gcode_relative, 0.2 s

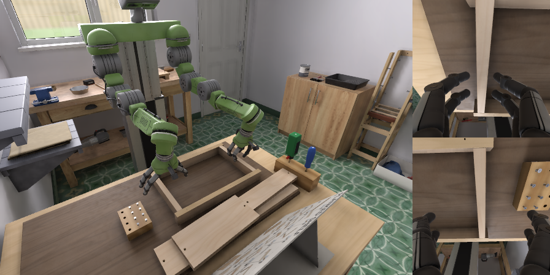R 613 -189 122, -26 0 -97, 0 -100 0, 126, tips 18 -87 139, 18 87 138, -18 87 138, -18 -87 138. L 610 206 79, -26 0 -96, -1 -100 0, 42, tips 18 29 147, 18 -29 147, -18 -29 146, -18 28 146. Base. Camera 1229 -412 700, -70 49 -52, 57 82 -1

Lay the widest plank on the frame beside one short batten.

T1 G91 G1 X-0.1 Y0.2 Z3.0
T1 M100 (thumb) 0.0 1.1 1.1
T1 M100 (index) 0.0 -1.8 1.6
T1 M100 (middle) 0.0 -1.9 1.4
T1 M100 (ring) 0.0 0.9 1.5
T2 G91 G1 X1.0 Y-0.2 Z24.4 A0.0 B0.0 C0.0 S41.8
